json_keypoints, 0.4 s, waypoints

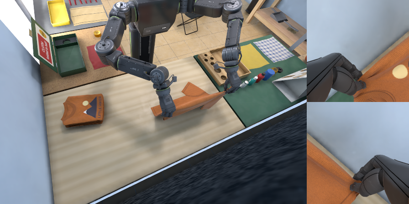R 698 -195 177, 15 1 -99, 99 0 15, 0, tips 13 29 105, 18 41 105, 4 42 106, -10 39 103, -23 40 92. L 701 173 176, 15 0 -99, -99 0 -15, 1, tips 13 -29 105, 18 -43 106, 7 -42 106, -10 -38 103, -23 -40 92. Base. Camera 907 -431 819, -40 26 -88, 41 91 8
{"right": {"points": [679.4, -196.0, 296.0, 687.9, -195.3, 175.9, 707.7, -195.3, 178.9], "thumb": [12.6, 29.5, 104.8], "index": [17.8, 40.8, 105.1], "middle": [4.5, 42.1, 106.2], "ring": [-10.4, 38.7, 102.6], "little": [-23.2, 39.8, 91.8]}, "left": {"points": [682.7, 172.5, 294.7, 690.6, 172.9, 174.5, 711.2, 172.9, 177.7], "thumb": [13.2, -29.1, 104.5], "index": [18.3, -42.7, 105.7], "middle": [7.2, -42.4, 105.8], "ring": [-10.5, -38.2, 102.7], "little": [-22.9, -39.9, 91.8]}, "base": [0.0, 0.0, 0.000]}

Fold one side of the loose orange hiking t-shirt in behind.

{"right": {"points": [695.0, -195.6, 333.9, 712.4, -195.3, 214.7, 732.1, -195.3, 219.3], "thumb": [17.2, 64.2, 86.0], "index": [14.6, 21.4, 94.3], "middle": [4.3, 31.4, 100.3], "ring": [-10.4, 38.6, 102.6], "little": [-23.4, 40.6, 91.8]}, "left": {"points": [696.9, 172.7, 332.6, 714.5, 173.1, 213.5, 734.0, 173.1, 218.1], "thumb": [17.5, -63.4, 86.0], "index": [15.2, -22.8, 95.7], "middle": [4.1, -32.1, 99.8], "ring": [-10.4, -38.5, 102.6], "little": [-22.7, -40.6, 91.8]}, "base": [0.0, 0.1, 0.000]}
